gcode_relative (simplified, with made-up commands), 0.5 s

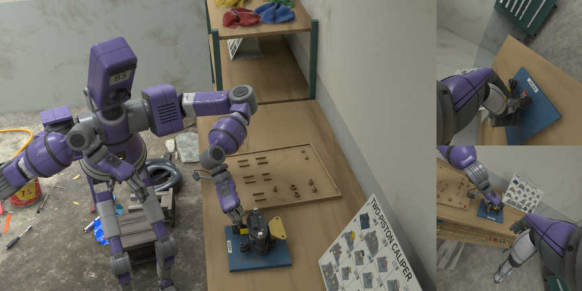R 481 -54 1089, 0 1 -100, 67 74 1, 96, tips 15 -12 123, 21 106 124, 4 106 125, -13 107 122. L 573 264 910, 16 37 -91, -94 34 -3, 4, tips 16 -33 124, 16 -60 125, 7 -43 71, -10 -40 63. Base. Camera 1690 -211 2014, -78 30 -55, 40 91 -7

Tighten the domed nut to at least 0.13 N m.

T2 G91 G1 X-1.9 Y0.9 Z-0.3 A-0.3 B-0.3 C-34.6 S0.0
T2 M100 (index) 0.1 1.8 0.2
T2 M100 (middle) 0.1 -0.3 -3.7
T2 M100 (ring) 0.0 -0.1 -4.2
